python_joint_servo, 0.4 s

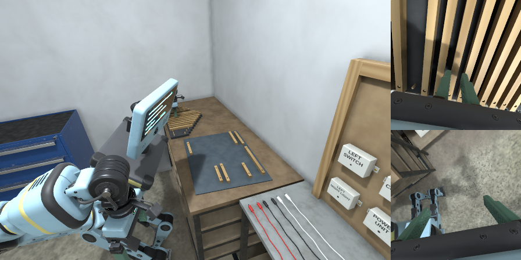R joints 66 138 1 111 144 -105 15, 271 -418 284, 0 0 -100, 0 -100 0, 110. L joints 109 122 -69 78 97 -99 -23, 149 772 59, 1 0 -100, 32 -95 1, 21. Torso joints 276. Base. Camera 486 -699 759, -11 86 -50, 99 8 -8
right.servo_j([1.148, 2.400, 0.016, 1.932, 2.506, -1.832, 0.263])
right.gripper.move(0.110)
left.servo_j([1.908, 2.131, -1.198, 1.365, 1.694, -1.729, -0.398])
left.gripper.move(0.021)
torso.move(0.276)
base.move(0.000, 0.000, 0.000)

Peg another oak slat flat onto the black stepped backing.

right.servo_j([1.147, 2.402, 0.018, 1.928, 2.509, -1.835, 0.262])
left.servo_j([1.831, 2.113, -1.100, 1.573, 1.760, -1.726, -0.334])
torso.move(0.275)
